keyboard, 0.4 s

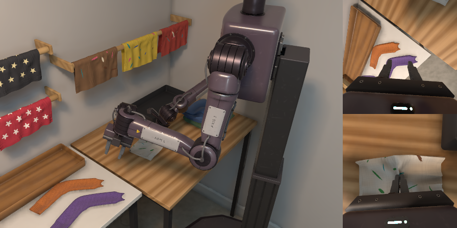R -68 1005 1302, -36 91 20, 48 0 88, 3. L -207 831 987, -30 95 5, 94 31 -15, 44. Base. Camera 1822, 1 54 84, 100 -3 0

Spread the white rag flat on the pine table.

R> r4 x3
